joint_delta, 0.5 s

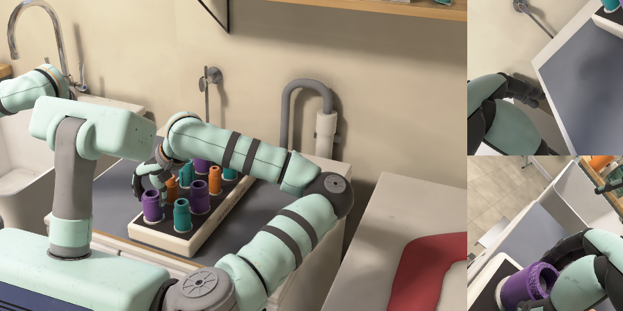R joints 113 54 -54 122 124 -81 41, 417 19 953, 0 0 -100, 17 98 0, 39, tips 13 12 104, 18 64 105, 3 64 105. L joints 115 88 -52 124 127 -114 102, 501 220 1013, 1 0 -100, -100 0 -1, 81, tips 13 10 103, 18 -89 104, 3 -89 105. Torso joints 83. Base. Camera -369 -474 1591, 81 31 -50, 36 -93 -1

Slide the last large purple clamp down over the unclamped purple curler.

R485498495511478510500502t500499500i500502500m500502500 Lt500500500i500500501m500500500 B500500500
